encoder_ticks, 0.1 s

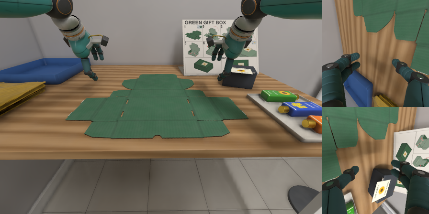R joints 75 38 -53 55 52 -58 35, 743 -221 102, 61 1 -79, 79 -1 61, 74, tips 0 -47 145, 12 44 146, -12 44 146. L joints 75 40 -54 57 51 -58 36, 741 243 105, 62 1 -78, -78 -2 -62, 74, tips 0 48 146, 12 -44 146, -12 -44 146. Torso joints 481. Base. Head 0 30. Camera 199 0 241, 87 0 -50, 0 -100 0
2906,2478,1441,2679,2634,1389,2442,74,0,-47,145,12,44,146,-12,44,146,2897,2506,1438,2702,2627,1384,2457,74,0,48,146,12,-44,146,-12,-44,146,481,0,0,2048,2047,2390

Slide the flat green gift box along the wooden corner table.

2900,2474,1440,2674,2630,1397,2442,66,0,-45,144,12,43,145,-12,43,145,2892,2501,1437,2696,2624,1392,2456,66,0,45,145,12,-43,145,-12,-43,145,481,0,0,2048,2047,2390
